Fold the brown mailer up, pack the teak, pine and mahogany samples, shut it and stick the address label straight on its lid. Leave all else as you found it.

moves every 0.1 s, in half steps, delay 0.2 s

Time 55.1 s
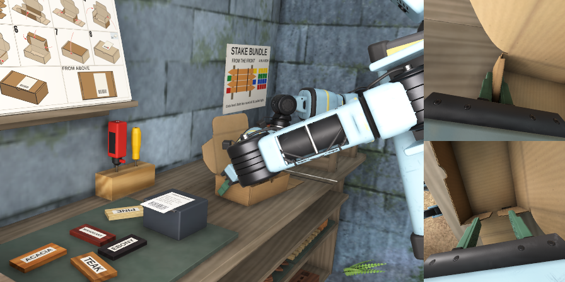C513 R555596594486598487426499567058e639539612 L515612561455580541567500574010e525555464

L496534498
L496526498
L496520498
L496518498
hold
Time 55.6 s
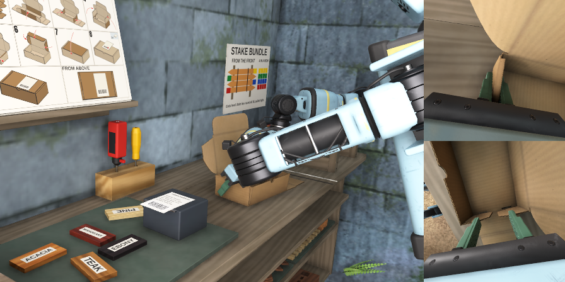C513 R555596594486598487426499567058e639539612 L515612561455580541567500574010e525555464

hold
R498502504500500500515
hold
hold
L496518498
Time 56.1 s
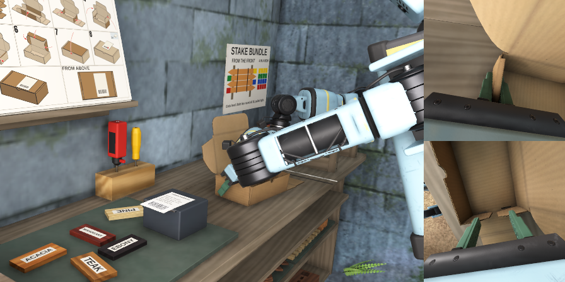C513 R555596594486598487426498567066e639539612 L515612561456580540567500574010e525555464

R501504498499500497500
R506506496500500496500
R507508494
hold
hold
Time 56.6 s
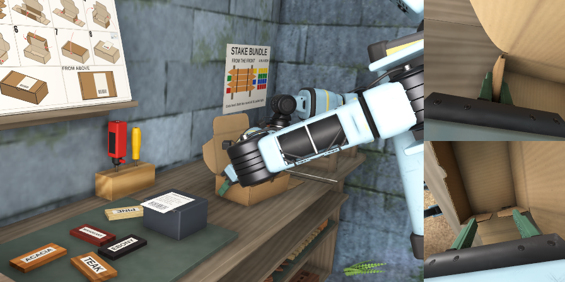C513 R556596594487598487426499567073e639539612 L515612561456580541567500574010e525555464

R503508499
hold
hold
hold
L496512498
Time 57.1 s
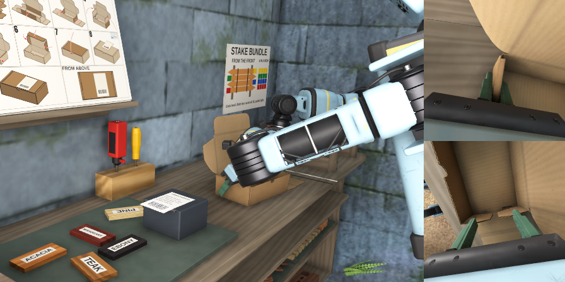C513 R556596594487598487426499567073e639539612 L515612561456580541568500574010e525555464

L496508498
L496502500
L497498501
L497496501
hold
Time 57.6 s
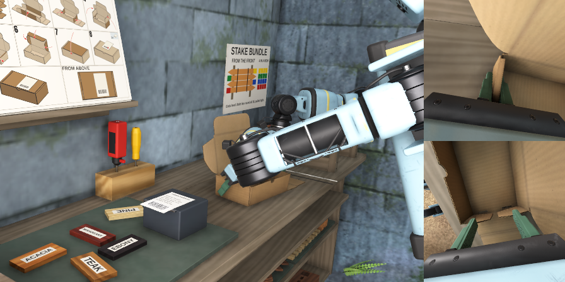C513 R556596594488598487426499567073e639539612 L515612561456580541568500574010e525555464

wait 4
L498500499
hold
hold
R499512502
R496518505
R498528505501502498500
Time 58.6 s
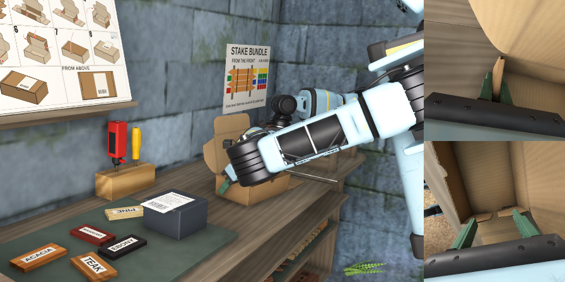C513 R556596594488598487425499567073e639539612 L515611561455579541567500574010e525555464

R498536505
R500536504
hold
hold
hold
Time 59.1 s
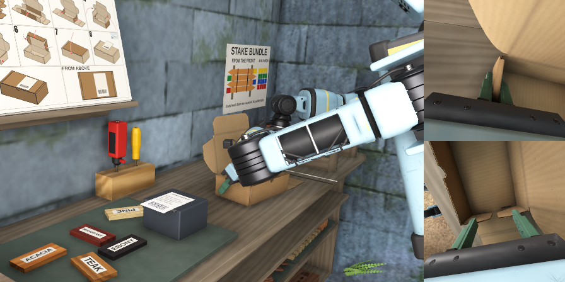C513 R555597594487598488426498567072e638539612 L515611561454579541567500574010e525555464

L497508501
L497514501
L496522500
L496526500e501504498
L496528500
hold
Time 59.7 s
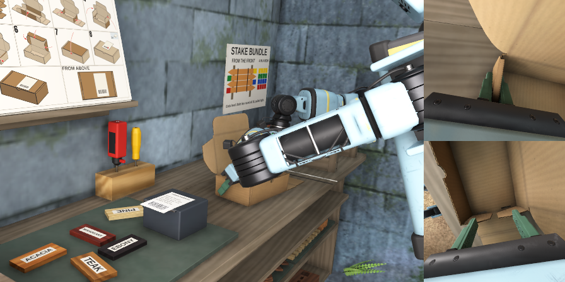C513 R555597594486598488426498567071e638539612 L515611561454579541567500574010e525555464

hold
hold
hold
hold
R501536503498500495487
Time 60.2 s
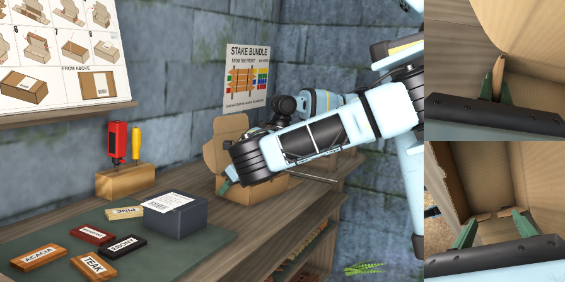C513 R555597594486598488426498567071e638539612 L515612561455579541567500574010e525555464

hold
hold
hold
hold
hold
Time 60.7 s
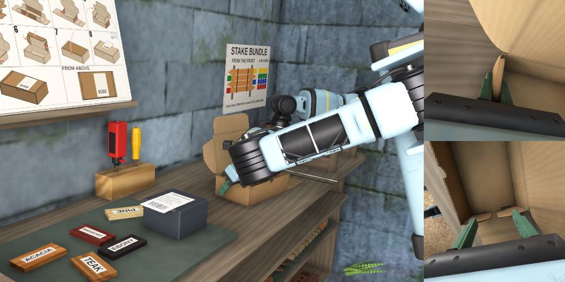C513 R555597594486598487426498567071e638540612 L515612561455579541567500574010e525555464

hold
hold
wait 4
R496502500500500496460 L496516500501500503490
R495476498500502496460 L496510500
R502454496499508497460
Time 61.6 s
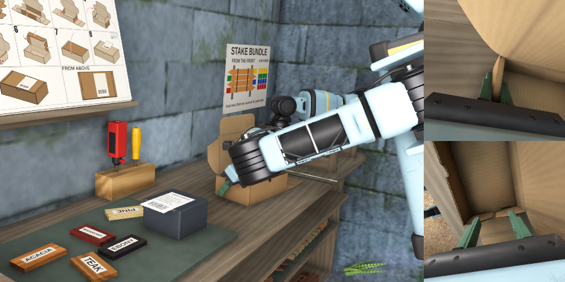C513 R555597594488598488426499567053e638540611 L515612561455580540567500574010e525555464

R515450500499522497462 L495510502504500502500
R523476502497550492500 L497510501505500498500
R523504502497574488500e513498506 L497508501509500495500
R520520500498586486500 L497508501511500494500
R520522500497590488500 L496508498511500494500
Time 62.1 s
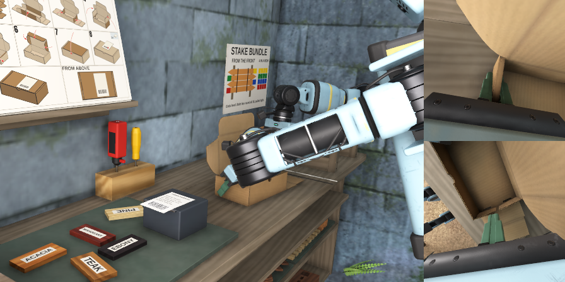C513 R559589594489599490453504588000e640537613 L515612561457580542567497574009e524555462

R523530513496590489500 L492508494
R526542529496590489500 L486510487
R529558553497590492500 L482510481
R529568568497586497500e538520504 L477510474
R523558561496568498500 L476510471
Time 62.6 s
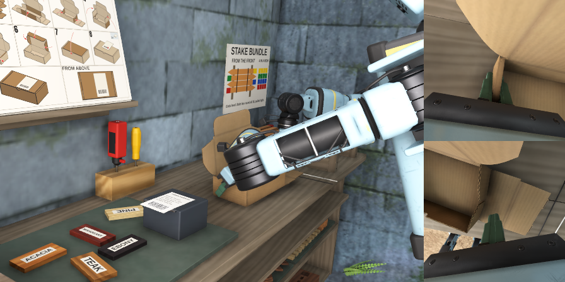C513 R565598600492599493535509593000e646542614 L512612559459579546567491574009e523556458

R515538540498546499500 L476508471
R507520519500522500500 L476508471e492494470
L473508472e492492470
L475508473e492496470
L477510472
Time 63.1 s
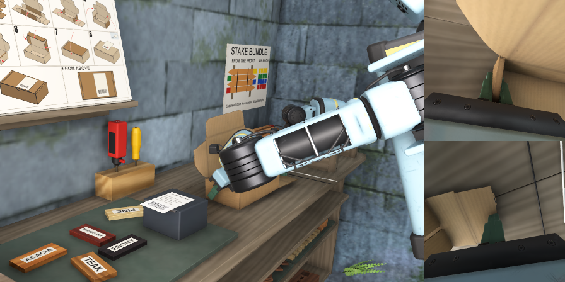C513 R569607610490599494567511574000e651544614 L507612552459579546567492574009e521555452

L481508478
R498502499499500502500 L485508484
R495518496496500509500 L493508492
R492532490490500517500
R488526483485500524500
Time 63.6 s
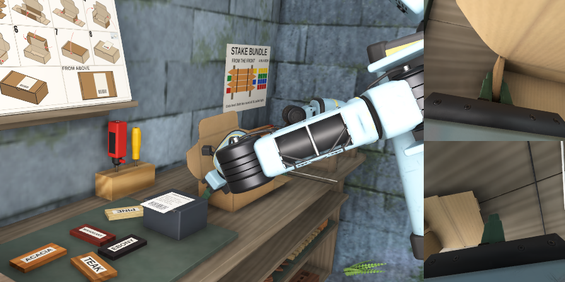C513 R568609609487599493566514574000e652545614 L502612547460579546566491574009e519553446

R482506481483500528500
R480488480482500536500 L498508499498502505500
R482476481483502543500 L498508499494502508500
R481464478481502546500 L500508500493500510500
R475454473478500545500 L502508501493500510500
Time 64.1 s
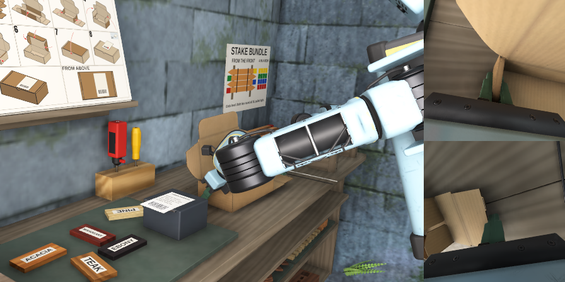C513 R565609605459589480558542569000e663549613 L502612547458580544567495574009e519553447

R472450470476498538500
R472452470478498530500
R482470481485498518500
hold
hold
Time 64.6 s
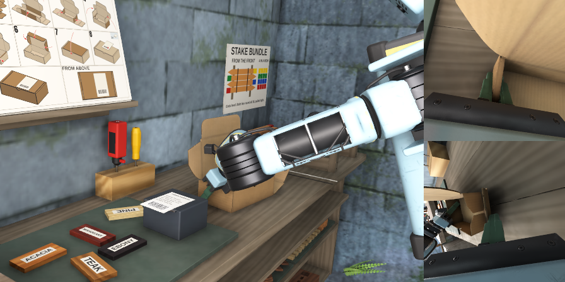C513 R559597599435568465540569560000e671552612 L502612547455580541567500574009e519553449

hold
R500508504500500500540
R497512507500500500540
R484500493497500503540e487500501
R469482471494498504540
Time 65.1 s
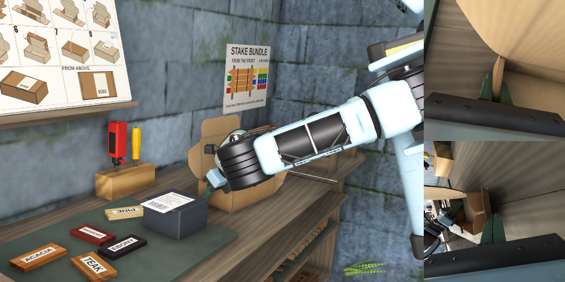C513 R559598600435567465540570559014e671552612 L502612547455580540567500574009e519553449

R459474455493498506540
R451478447495498506529
R450488445496500505500
R450498445497500503500
R458508442498500504500
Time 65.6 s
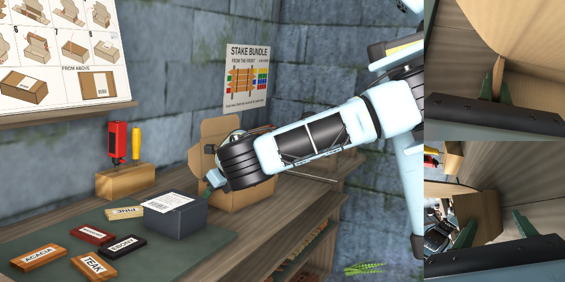C513 R548593588432562461536575556072e662554611 L502612547455580541567500574009e519553449

R470516445500502504500
R485514460
R494508484502500501500
hold
hold
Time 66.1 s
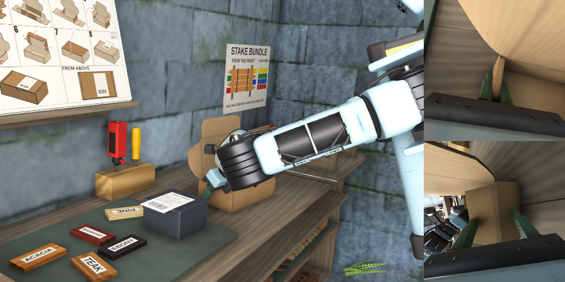C513 R541595578430560461534576555072e656558608 L502612547455580541568500574009e519553449

R498506499507502494478
R496508498516504490500
R495512498533506475500
R492512494547510464500
R488514497556514459500e408470489
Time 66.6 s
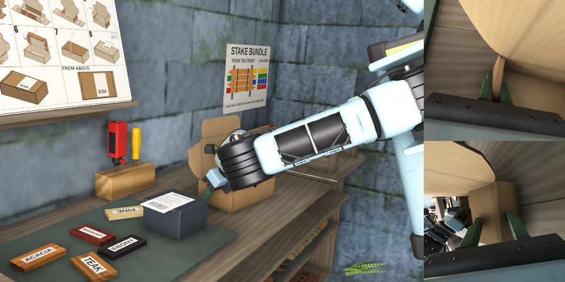C513 R541596577433567468540569561050e654557608 L502612547455580540567501574009e519553449

R489516500556514459500e398470478
R489520504552514468500e408480470
R486524511548514480500
R482528520547512493500
R479528532544508504500
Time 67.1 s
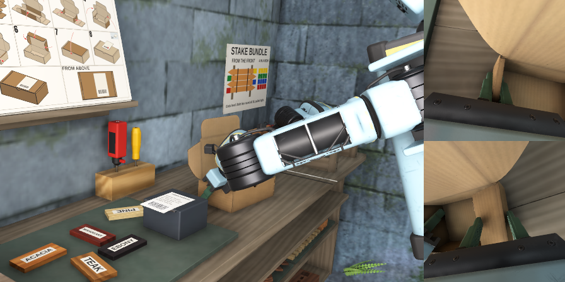C513 R538601577460590517564514575050e629551602 L502612547455580540567501574009e519553449

R484532545532504512500
R494532552522502514500
R500522539511502509500
hold
hold
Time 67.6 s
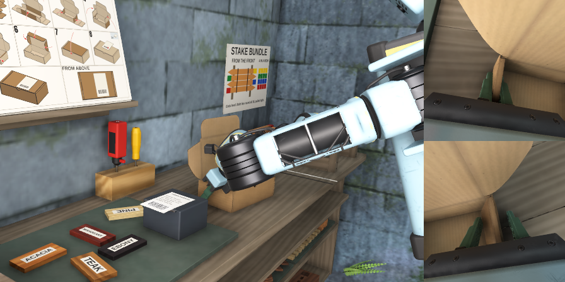C513 R535608586455579541567500574050e627554600 L502612547455580540567501574009e519553449

hold
R500502500500500500460
R500500500500500500460
R501500503500500500460
R504502511503502499470
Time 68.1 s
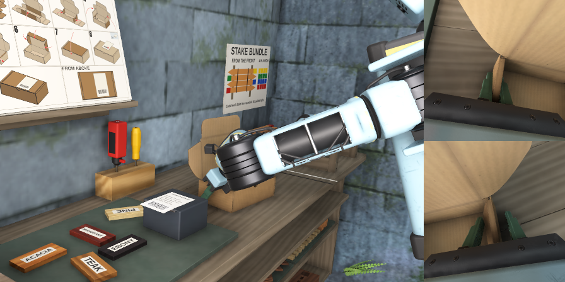C513 R535608586454579540567501575030e627554600 L502612548455580541568500574009e519553450

R504506506
hold
hold
hold
R500508500501502498509
R500512500
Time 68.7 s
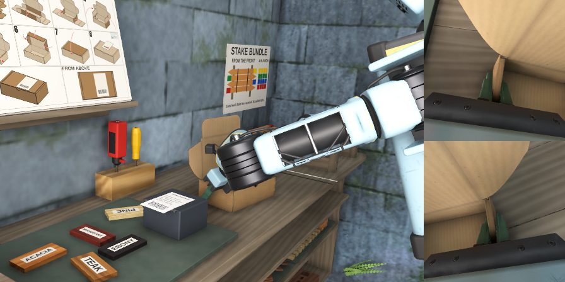C513 R535608587454579541567501574009e628554600 L502612547455580540567501574009e519553450

R500516500
R499522502501500498509
R501526503
R501526503
R501524503502502501500
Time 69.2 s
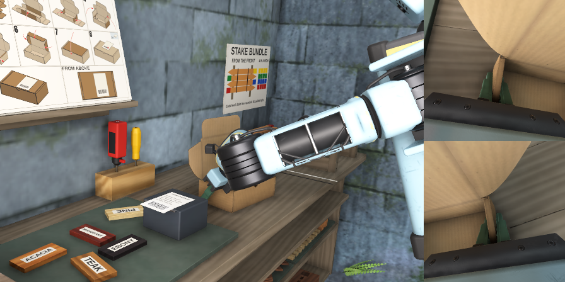C513 R535610587454579540567501575010e628555600 L502612547455580540567501574009e519553450

hold
hold
hold
hold
R500516504504502502535e498500499 L498504499504500502540
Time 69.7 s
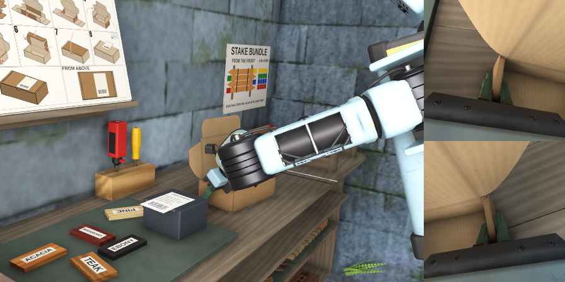C513 R535610587455580540567501575010e628555599 L502612547455580540567501574009e519553450

R501510503 L501494498502500501540
R505492498499502497500 L509466489495500491540
R513468491493500490500 L521432479486500483535
R518438484487500485500 L531396466477502472500e472430498
R525422478482500481500 L532386449471502467500
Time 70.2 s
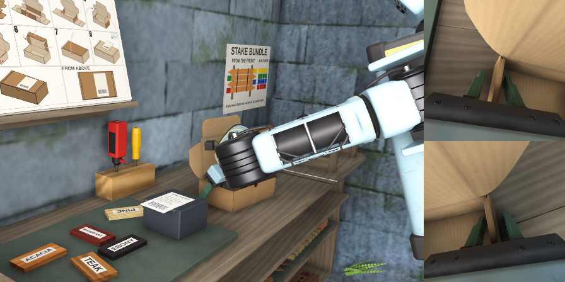C513 R537609586457582538567500574044e627554600 L503607545458583537567500574046e518551449

R528418477481500478500 L498408418475502473500
R531420481479500479500e493456516 L462446389484502482500
R537424490477500483500 L437474373
R549428504474498489500 L427486370495502496500e501474380
R558438517474496495500 L423496373495502496500e510474386
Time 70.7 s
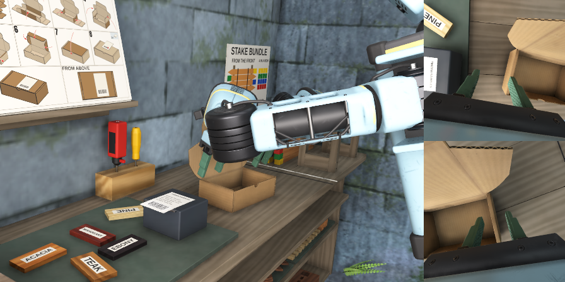C513 R545586581473594521567502574045e627542606 L499585521478595521567500574059e511535432

R559448529473496501500 L422498375495502496500e516476395
R548466524479498502500 L421506374495502496500e523480405
R530476516486498502500 L420502376497504497500e524478417
R515488507 L419506373495504496500
L421508374494502495500
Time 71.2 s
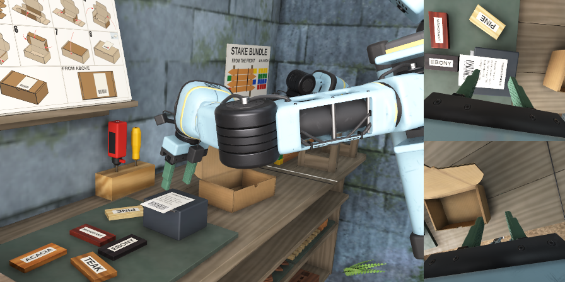C513 R558573587473596502565517574045e642537614 L478584487482597518569500572059e516528405

L420502376495502496500
L421504374495502496500
L421504374495504498500
R500502500 L424506380496504498500
L441504408496502498500e501492498
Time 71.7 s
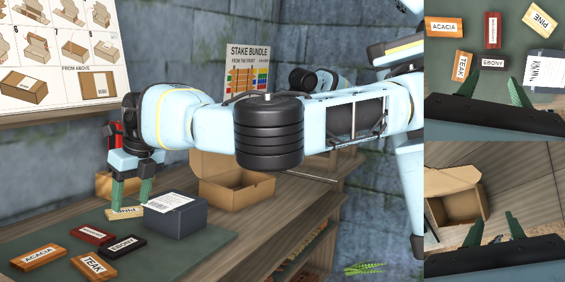C513 R559573587473596501565518574045e643537614 L456585453486598514571500570059e521526393

L462502439
L482500472498500499500
L495502491
hold
hold
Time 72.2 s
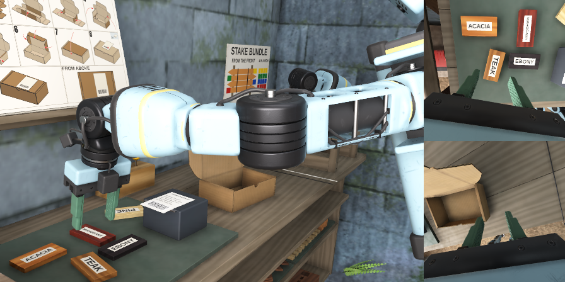C513 R559573587473596501565517574045e643537614 L447586438489598513572499569059e521525394

hold
hold
R501500498
R503498497
hold
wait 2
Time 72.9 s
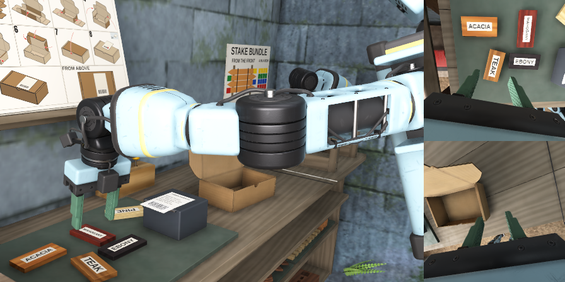C513 R559573587473596501565517574045e643537614 L447586438488598513572500569059e521525394

L501520503
L500542504500502500500
L498562505
L498572505500502500500
L498576505
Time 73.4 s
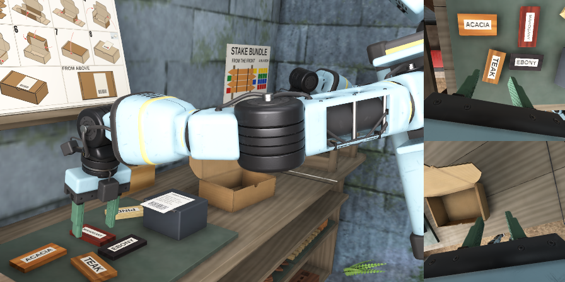C513 R559573587473596501565517574045e643537614 L447594439488598513573500569059e521528395

L498574504
L499558502
L500538500
L500516500
L500506500
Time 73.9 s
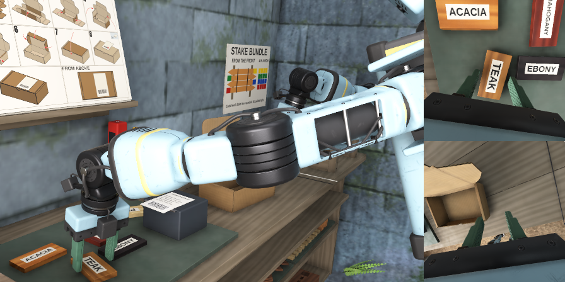C513 R559573587473596501565517574045e643537614 L447610440489599513573500568059e520534399

hold
L500500500
L500500500500502500479
hold
L500500500
